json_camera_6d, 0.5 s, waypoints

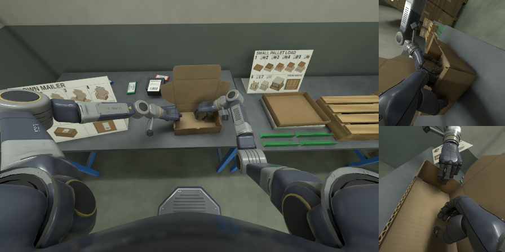R 68 -49 774, -20 50 85, -96 -26 -7, 21, tips 16 29 124, 21 64 126, 4 65 125, -13 66 121, -28 68 109. L -84 -42 736, 8 11 99, -99 8 7, 4, tips 14 -35 124, 24 -53 124, 5 -54 123, -10 -43 56, -22 -42 51. Base. Head 0 57. Camera 648, 0 -54 -84
{"right": {"position": [0.068, -0.049, 0.774], "rotation": [-0.186, 0.828, -0.528, -0.963, -0.261, -0.070], "gripper": 0.021, "thumb": [0.016, 0.029, 0.124], "index": [0.021, 0.064, 0.126], "middle": [0.004, 0.065, 0.125], "ring": [-0.013, 0.066, 0.121], "little": [-0.028, 0.068, 0.109]}, "left": {"position": [-0.084, -0.042, 0.736], "rotation": [0.071, 0.991, -0.115, -0.994, 0.080, 0.073], "gripper": 0.004, "thumb": [0.014, -0.035, 0.124], "index": [0.024, -0.053, 0.124], "middle": [0.005, -0.054, 0.123], "ring": [-0.010, -0.043, 0.056], "little": [-0.022, -0.042, 0.051]}, "base": [0.000, 0.000, 0.000], "head": [-0.001, 1.000]}

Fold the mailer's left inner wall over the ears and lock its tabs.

{"right": {"position": [0.068, -0.039, 0.786], "rotation": [-0.175, 0.828, -0.533, -0.963, -0.257, -0.082], "gripper": 0.031, "thumb": [0.011, 0.018, 0.126], "index": [0.021, 0.064, 0.125], "middle": [0.004, 0.065, 0.125], "ring": [-0.013, 0.066, 0.121], "little": [-0.027, 0.069, 0.109]}, "left": {"position": [-0.081, -0.034, 0.754], "rotation": [0.067, 0.995, 0.069, -0.998, 0.066, 0.018], "gripper": 0.000, "thumb": [0.015, -0.055, 0.116], "index": [0.021, -0.048, 0.122], "middle": [0.006, -0.048, 0.120], "ring": [-0.010, -0.042, 0.057], "little": [-0.022, -0.042, 0.051]}, "base": [0.000, 0.000, 0.000], "head": [-0.001, 0.999]}
